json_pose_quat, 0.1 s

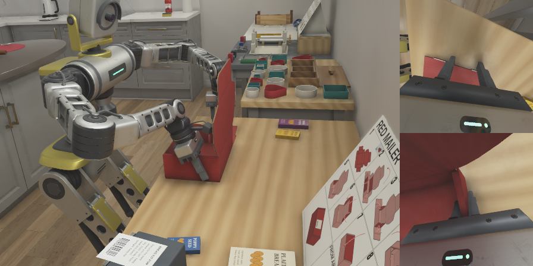R 421 -154 22, 40 1 -92, 4 -100 0, 9. L 384 268 12, 0 1 -100, 99 15 0, 51. Base. Camera 677 -1076 570, -25 88 -40, 97 25 -5
{"right": {"position": [0.421, -0.154, 0.022], "rotation": [0.003, -0.979, -0.018, -0.204], "gripper": 0.009}, "left": {"position": [0.384, 0.268, 0.012], "rotation": [0.004, -0.651, -0.759, -0.002], "gripper": 0.051}, "base": [0.000, 0.000, 0.000]}

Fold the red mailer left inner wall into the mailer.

{"right": {"position": [0.422, -0.154, 0.018], "rotation": [0.004, -0.975, -0.021, -0.219], "gripper": 0.008}, "left": {"position": [0.385, 0.264, 0.014], "rotation": [0.030, -0.650, -0.759, 0.026]}}
